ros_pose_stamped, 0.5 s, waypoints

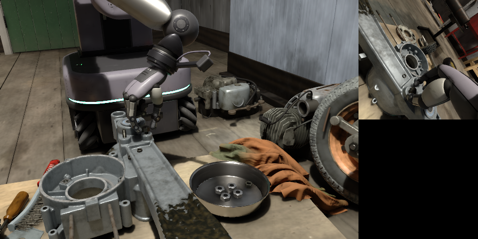R 538 -56 212, 0 1 -100, 20 -98 -1, 9, tips 12 24 105, 13 55 105, 5 36 60, -8 34 55. Camera 1096 -178 465, -87 30 -39, 34 94 -4
pose: {position: {x: 0.5380, y: -0.0559, z: 0.2123}, orientation: {x: -0.995, y: -0.099, z: -0.001, w: 0.003}}
gripper: {position: 0.0087}
thumb: {thumb_x: 0.0123, thumb_y: 0.0240, thumb_z: 0.1046}
index: {index_x: 0.0132, index_y: 0.0549, index_z: 0.1051}
middle: {middle_x: 0.0051, middle_y: 0.0357, middle_z: 0.0603}
ring: {ring_x: -0.0085, ring_y: 0.0338, ring_z: 0.0552}

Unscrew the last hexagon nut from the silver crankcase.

pose: {position: {x: 0.5366, y: -0.0560, z: 0.2125}, orientation: {x: -1.000, y: -0.015, z: 0.000, w: -0.001}}
gripper: {position: 0.0086}
thumb: {thumb_x: 0.0122, thumb_y: 0.0241, thumb_z: 0.1046}
index: {index_x: 0.0122, index_y: 0.0549, index_z: 0.1051}
middle: {middle_x: 0.0051, middle_y: 0.0358, middle_z: 0.0617}
ring: {ring_x: -0.0085, ring_y: 0.0339, ring_z: 0.0554}
